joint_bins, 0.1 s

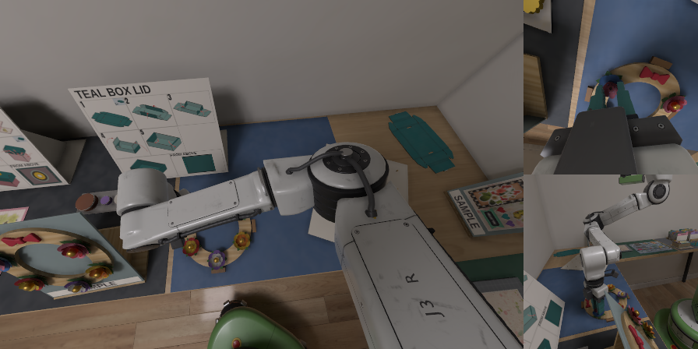R joints -22 69 -107 107 65 -81 70, 480 462 45, 0 0 -100, 90 -44 0, 24. Torso joints 479. Base. Head 29 66. Camera 495 224 575, 36 20 -91, 48 -88 0

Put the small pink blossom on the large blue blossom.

128 127 128 127 127 128 128 59 128 128 128 128 128 128
